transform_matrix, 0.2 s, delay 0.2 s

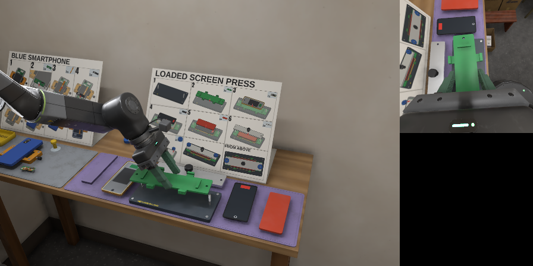R 530 -202 77, 16 -49 -86, -95 -32 0, 55. Base. Camera -33 -709 677, 69 50 -52, 57 -82 -3
matrix: 0.270 -0.949 0.164 0.530 -0.814 -0.316 -0.487 -0.202 0.514 -0.003 -0.858 0.077; gripper: 0.055
base: 0.000 0.000 0.000

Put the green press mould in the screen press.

matrix: 0.216 -0.968 0.127 0.530 -0.829 -0.250 -0.500 -0.214 0.516 0.003 -0.857 0.071; gripper: 0.045
